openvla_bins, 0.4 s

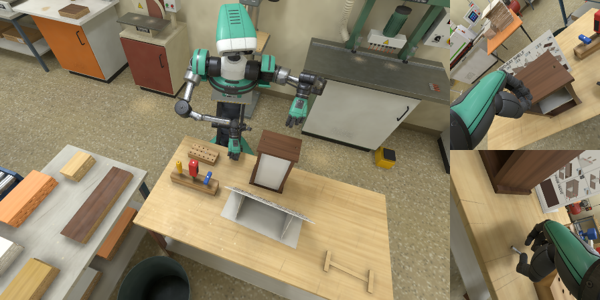R 51 44 1457, -25 62 75, 24 79 -57, 8, tips 17 30 107, 18 63 108, 6 44 75, -9 40 66, -21 39 60. L 314 -127 1111, -3 60 80, 33 -75 58, 0, tips 16 -42 123, 23 -53 125, 6 -51 125, -10 -41 60, -22 -41 55. Base. Camera 1209, 3 -60 -80

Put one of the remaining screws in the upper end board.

127 128 128 134 145 110 21 128 128 128 128 128 128 128 128 128 128 128 128 128 128 128 128 128 128 128 128 128 0 128 128 128 128 128 128 128 128 128 128 128 128 128 128 128 128 128 128
